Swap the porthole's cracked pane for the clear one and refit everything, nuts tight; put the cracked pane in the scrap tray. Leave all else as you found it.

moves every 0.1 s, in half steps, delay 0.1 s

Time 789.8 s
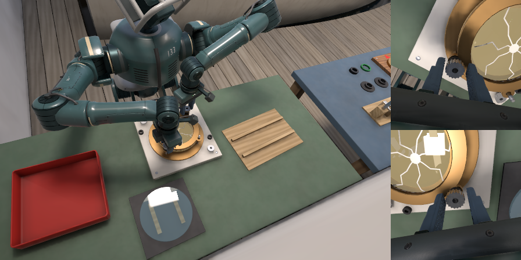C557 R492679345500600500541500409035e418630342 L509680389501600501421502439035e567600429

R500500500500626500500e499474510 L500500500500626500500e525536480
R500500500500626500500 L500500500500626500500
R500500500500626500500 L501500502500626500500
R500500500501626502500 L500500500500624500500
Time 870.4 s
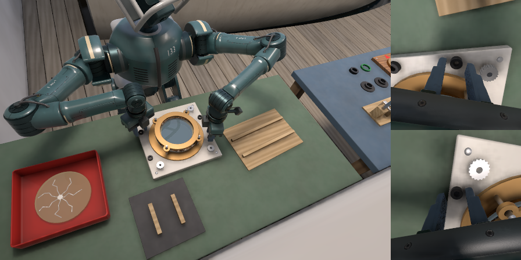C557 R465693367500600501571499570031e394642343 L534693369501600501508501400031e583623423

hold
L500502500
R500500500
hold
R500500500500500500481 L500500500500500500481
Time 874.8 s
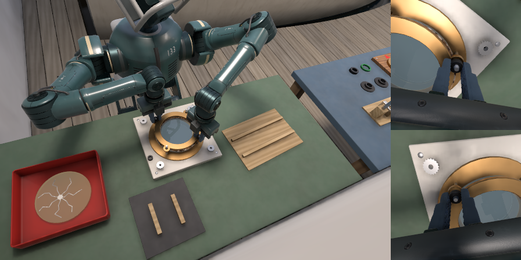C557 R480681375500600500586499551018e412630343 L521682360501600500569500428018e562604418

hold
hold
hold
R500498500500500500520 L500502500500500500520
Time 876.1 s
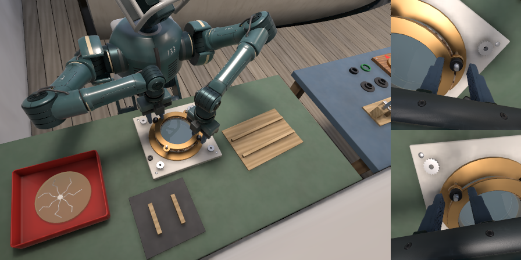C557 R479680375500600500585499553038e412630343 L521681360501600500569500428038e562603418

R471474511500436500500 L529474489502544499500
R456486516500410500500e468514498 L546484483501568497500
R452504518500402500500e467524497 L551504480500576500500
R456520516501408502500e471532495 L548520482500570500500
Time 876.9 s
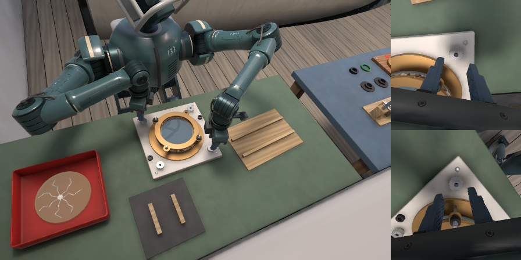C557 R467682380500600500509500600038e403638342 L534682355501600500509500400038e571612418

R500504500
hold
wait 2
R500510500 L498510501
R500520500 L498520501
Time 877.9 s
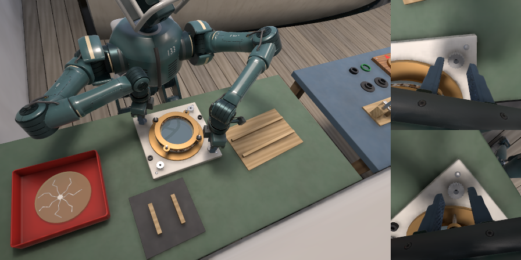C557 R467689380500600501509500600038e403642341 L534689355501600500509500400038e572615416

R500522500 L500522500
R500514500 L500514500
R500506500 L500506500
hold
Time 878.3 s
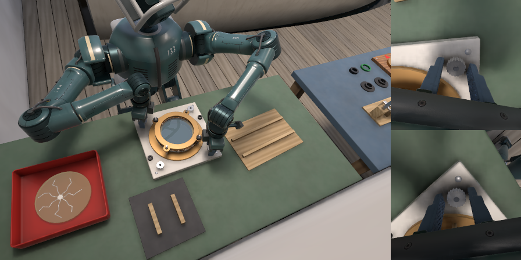C557 R467695380500600501509500600038e403646341 L534695355501600500509500400038e572617414

L500500500
hold
R500500500500500500481 L500500500500500500481
hold
R501498502 L503498501
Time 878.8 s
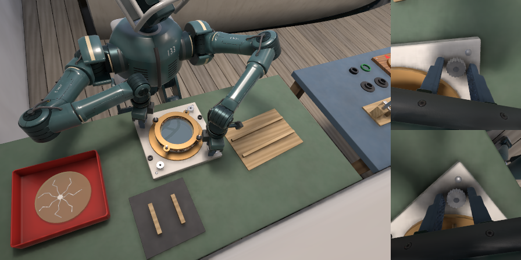C557 R467695380500600500509500600032e403646341 L534695355501600500509500400038e572617414

hold
hold
R500494500 L500494500
R500484500500500500490 L500482500
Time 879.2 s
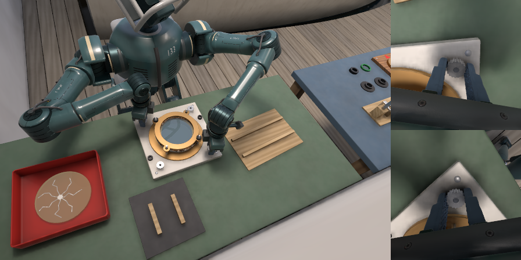C557 R467695380500600501509500600026e403646341 L534695355501600500509500400028e572617415

R500462500 L500458500
R500442500e496462505 L498436501500498500500
R503426498500508500500e501450509 L492422503500488500500
R510424496500520500500 L481424507501474502500
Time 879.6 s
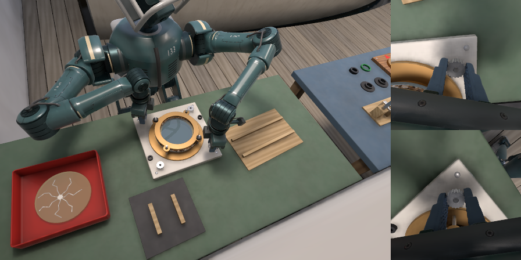C557 R467687380500600501509499600026e403641341 L534687355501600500509500400027e572614417

R522444491500544500500 L464448513501446502500e469456510
R534468486500570500500 L446474519500422500500
R542488484500590500500 L444494520500420500500
R543498483500594500500e526474505 L456504516500436500500
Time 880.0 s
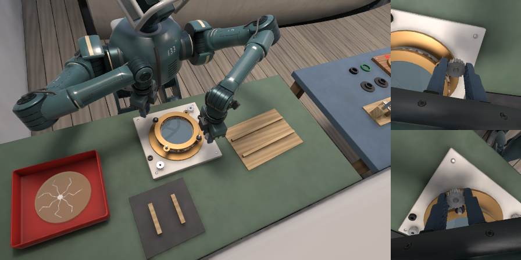C557 R471676378500600501538499592026e406633343 L527676358501600500543500410027e566605419

R539504483500582500500e522476505 L475508509501460502500
R529506487500562500500 L490506504501482502500
R516508492500534500500 L498504501
R506506499500514500500
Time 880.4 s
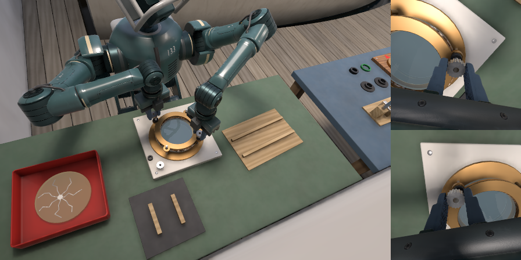C557 R479676375500600501582499557026e411628344 L521677360501600501569500428027e561602419

R500504500
hold
R500500500
hold
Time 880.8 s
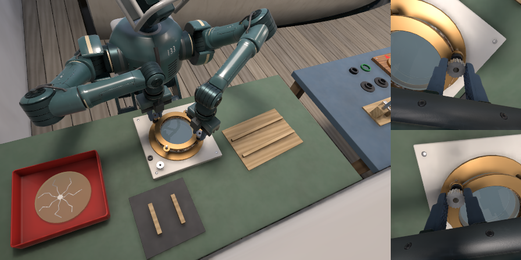C557 R479677374500600501586499551026e411628344 L521677360501600501569500428027e562602419

hold
R501500502 L503500501
R502502503 L504502502
R502506503 L503506501
R500508500 L500508500
R500510500 L500510500
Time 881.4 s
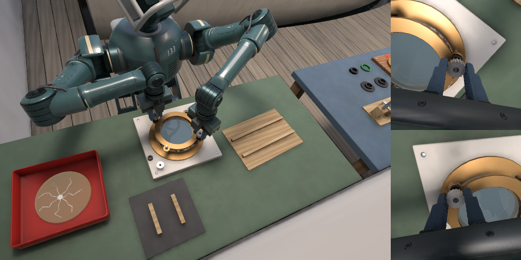C557 R480677375500600501586500552026e412628343 L522678360501600501569500428027e562602419

R500510500 L500510500
R500508500
hold
L500502500500500500490
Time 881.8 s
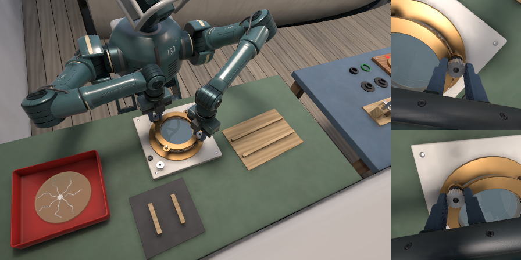C557 R480679375500600500586500552026e412629343 L522679360501600501569500428027e562603418

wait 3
R501502502500526500500 L500502500500526500500
R501502502500556500500 L500502500500556500500
R501502502500590500500e492476510 L500502500500590500500
R501502502500612500500 L500502500500612500500
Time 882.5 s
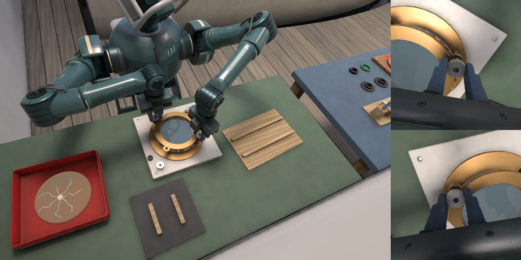C557 R480679375500600500594500535026e412628343 L522679360501600501555500417027e563604418

R501502502500624500500 L500502500500624500500
R501502502500624500500e495464515 L500502500500624500500
R501502502500626500500 L500502500500626500500
R501502502498626501500 L502502499500628500500
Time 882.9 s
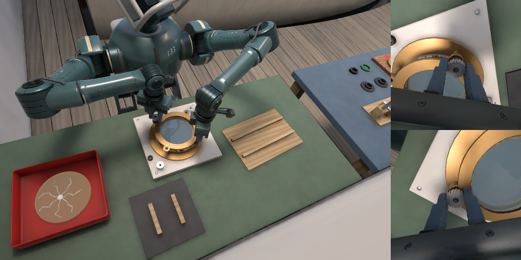C557 R480679375501600500589499455026e410622346 L521679360501600501476501403027e568611416

R501502502498628501500e499462522 L502502499500628500500
R501502502500628500500 L502502499500626500500e512526493
R501502502500628500500 L502502499500626500500
R501502502498626501500 L502502499500628500500
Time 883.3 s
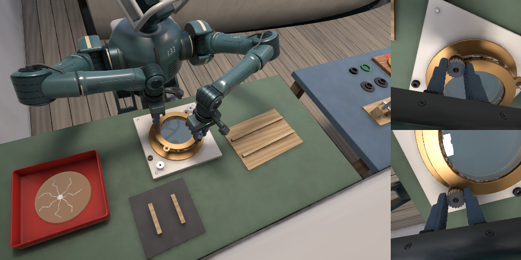C557 R480679375501600499521499402026e409614350 L522679360501600501409502458027e572617414

R501502502501624502500e504460528 L502502499500624500500
R501502502500626500500 L500502500500626500500
R501502502498626501500 L500500500500624500500e507522493
R501502502499626503500 L500500500500626500500
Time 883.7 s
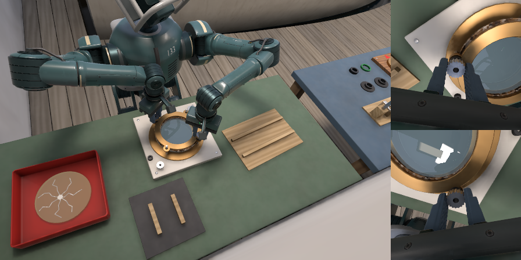C557 R480679375500600499437500423026e410606356 L522679360502600501411501545027e574623412

R501502502499626503500 L500500500500626500500
R501502502499626503500 L500500500500626500500
R501502502498628501500e513454548 L500500500501626502500e504518495
R501502502498628501500 L500500500501626502500
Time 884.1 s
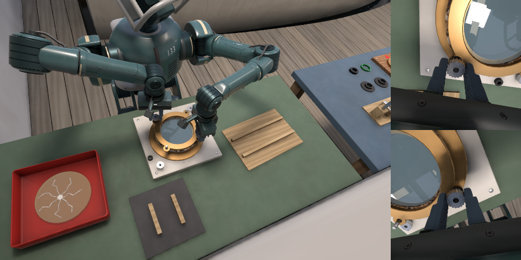C557 R480679375500600500400500500026e411598362 L522679360502600501478500598027e575628411

R501502502499626503500 L500500500500624500500
R502502503499624503500 L500500500500624500500
R502502503499626503500 L500500500501626502500
R502502503501618502500 L501500502501618502500e502516496
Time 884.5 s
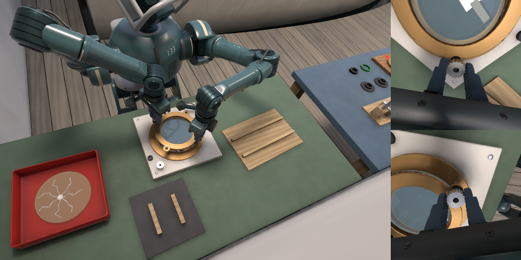C557 R480679375500600500438500578026e414590373 L522679360502600500563499578027e576632410

R502502503500578500500 L501500502500578500500
hold
hold
hold
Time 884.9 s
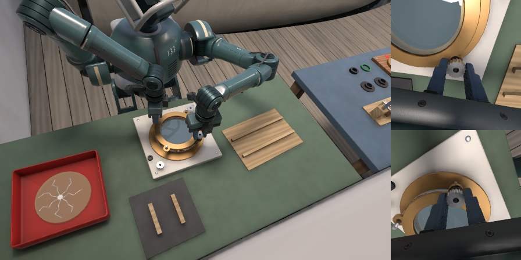C557 R480679375500600500489500599026e417585381 L522679360502600500595498532027e576634409

R500500500500500500500
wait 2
L501500502
R501500502500490500510 L501500502500490500510
R501500502500466500509 L501500502500466500509
R501502502500436500500 L501500502500434500500
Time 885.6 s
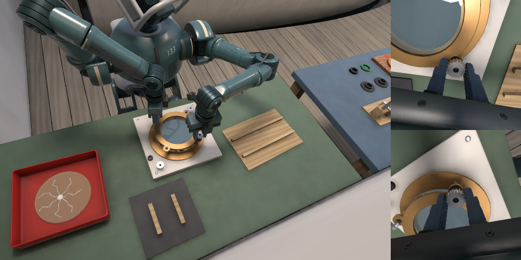C557 R480679375500600500487500599032e417585381 L522679360502600500594498534027e576634409

R501502502502404499500 L500500500500404500500
R500500500502384499500 L500500500500384500500
R499500498502376499500 L500500500500376500500e496478505
R499500498500376500500 L500502500500376500500
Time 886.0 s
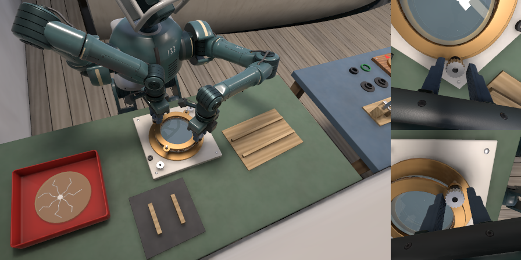C557 R480679375500600500432499573035e413591372 L522679360502600500557499582036e576632410

R500500500500374500500 L499500498500374500500
R500500500500374500500 L500500500500374500500e494476506
R499500498502374499500 L500500500500374500500
R500500500502376499500e493538466 L498500501500376500500
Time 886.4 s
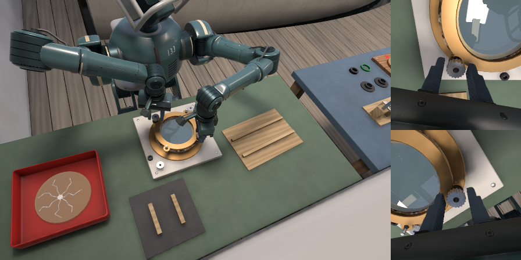C557 R480679375499600500400499493035e411600361 L522679360502600501471500596036e575628411

R500500500502376499500 L497500499500374500500
R500500500500376500500 L499500498500374500500
R499500498500374500500e498538473 L500500500500374500500e491472508
R500500500502376499500 L500500500500376500500
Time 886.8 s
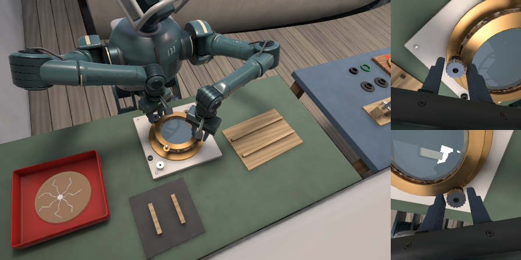C557 R480679375500600499443499418035e410608354 L521679360501600501407501537036e574623412

R500500500502376499500 L498500501500376500500
R499502498502374499500e499536479 L499500498500376500500
R500502500500374500500 L500500500500376500500
R500500500499374498500 L500500500500374500500e483466511
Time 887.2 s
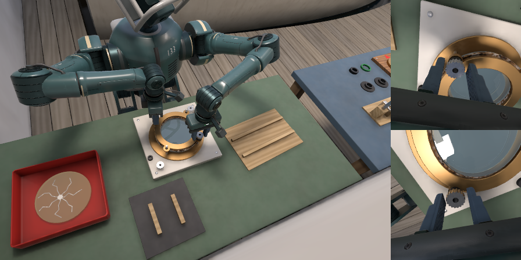C557 R479679374500600500528500404035e410616349 L521680360501600501412501452036e572618414

R500500500502374499500 L500500500500374500500
R499500498502376499500e502532485 L499500498500376500500
R500500500500376500500 L499500498500376500500
R500500500500374500500 L500500500500374500500
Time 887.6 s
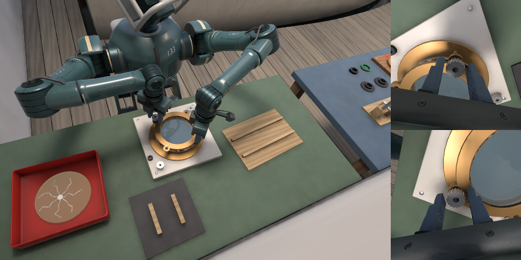C557 R479679374501600500592499461035e410623346 L521680360501600501482501402036e569611416

R500500500500374500500e507532489 L500500500500374500500
R499500498502392499500 L500500500500392500500e471466511
R500500500500440500500 L500500500500440500500
R500500500500480500500 L499498498500480500500
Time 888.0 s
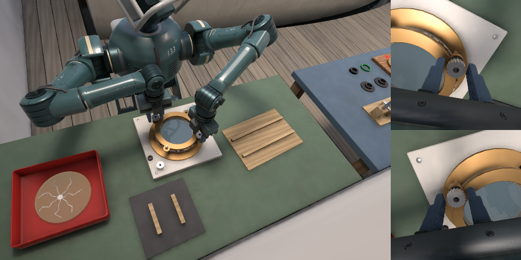C557 R479679374501600501590499544035e411629343 L521680360501600501563500422036e563605417

hold
L500500500
R500500500500512500484 L500500500500510500484
R500500500500536500500 L500500500500534500500
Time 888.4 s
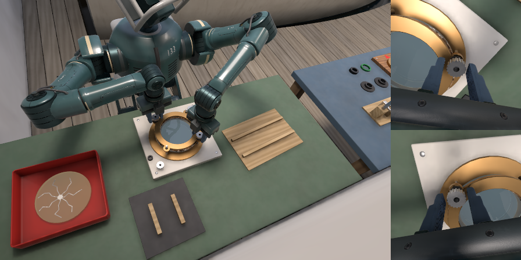C557 R479679374500600501585499552035e411630343 L521680360501600501570500428036e562603418

R500500500500564500500 L500500500500566500500
R497500499500596500500e493474511 L500500500500596500500
R499500498499616503500 L500500500500616500500
R499500498499626503500 L502500499500624500500
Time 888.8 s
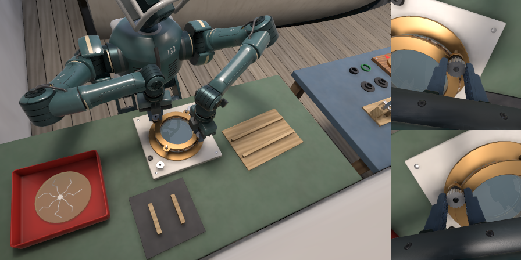C557 R480679375501600501599499513027e411627344 L521680360501600501534500406027e565607417

R499500498498626501490e495464515 L502500499500624500490
R499500498498626501500 L502500499500624500500
R499500498498626501500 L501500497500626500500
R499500498498626501500e497462521 L501500497500626500500e512526493
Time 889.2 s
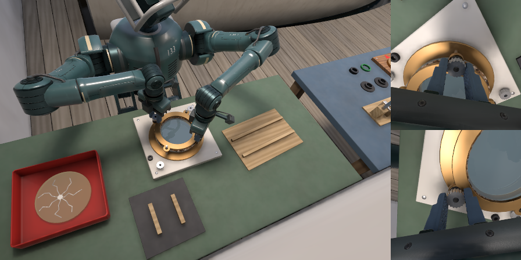C557 R480679375501600500572499431026e410620347 L521680360501600501449501414026e570614415

R499500498498626501500 L501500494500626500500
R499500498498626501500e499458524 L500500496500626500500
R499500498498624501500 L500500496498624501500
R499500498498626501500 L499500494498626501500
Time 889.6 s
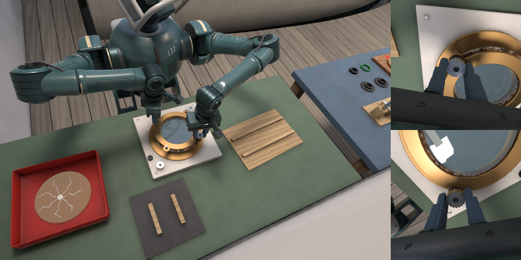C557 R480679375501600499492499400026e409613351 L521680360501600502401502486026e573620413

R499500498499626503500e505458530 L499500494498626501500
R499500498499626503500 L497500495498626501500e505520492
R499500498498626501500 L497500495499626503500
R499500498498624501500 L495500496499626503500
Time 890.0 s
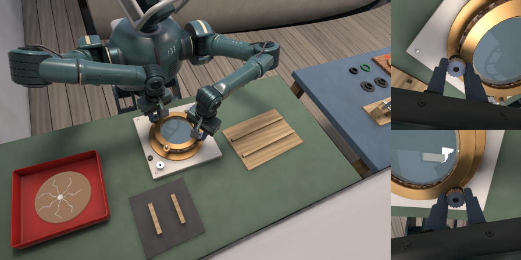C557 R480679375500600500417500444026e410605357 L522680360502600501427501568026e574625412

R499500498499626503500 L495500496499626503500
R499500498499626503500e512456546 L493500497501626502500e503518493
R499500498499626503500 L494500499501626502500
R499500498499626503500 L494500499501628502500
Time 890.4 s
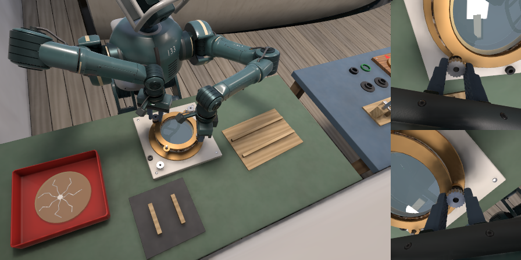C557 R480679375500600500404500529026e411597364 L522680360502600501506499600026e576629410

R499500498499624503500 L494500499501626502500
R497500499499626503500 L494500501501626502500e501516494
R497500499499606503500 L496500500501606502500
R497500499499562503500 L497500502503562501500
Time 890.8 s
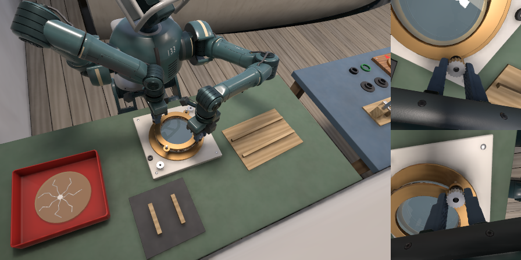C557 R480679375501600500463500593026e414588375 L522680359502600500582498557026e576634409

L497500502503522501500
hold
hold
R497500499501472502510 L497498502500474500510
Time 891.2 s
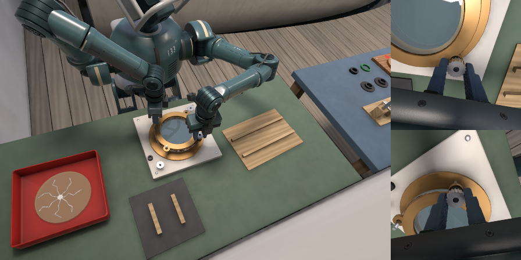C557 R480679375500600500490500599026e416586379 L522680359502600500595498532026e576635409

R497500499501442502509 L497500502500444500509
R500500500500410500500 L498500501500410500500
R500500500500388500500 L500500500500388500500e499482506
R500500500502376499500 L500500500500376500500
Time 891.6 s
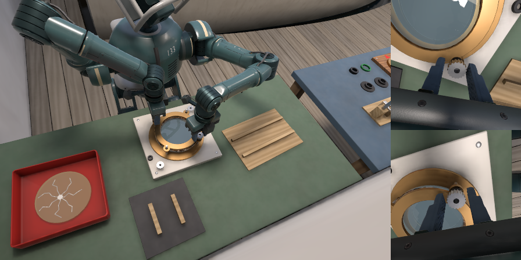C557 R479679374500600500456500590035e414589374 L521680359502600500578498563035e576633409

R500500500502374499500 L500500500500374500500
R500500500502374499500 L500500500500374500500e497480507
R500500500500374500500e492540460 L500500500500374500500
R500500500500374500500 L498500501500374500500
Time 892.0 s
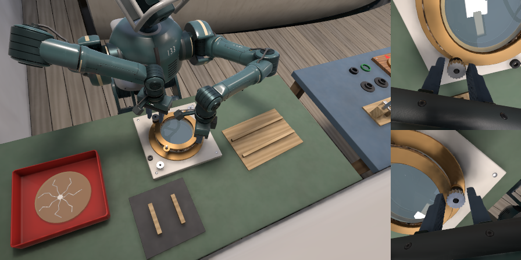C557 R479679374499600500403499522035e411598363 L521680359502600501500499600035e575629410

R500500500500376500500 L500500500500376500500e495476508
R500500500502374499500 L500500500500374500500
R500500500502376499500e496536472 L500500500500374500500
R502502499502376499500 L500500500500376500500
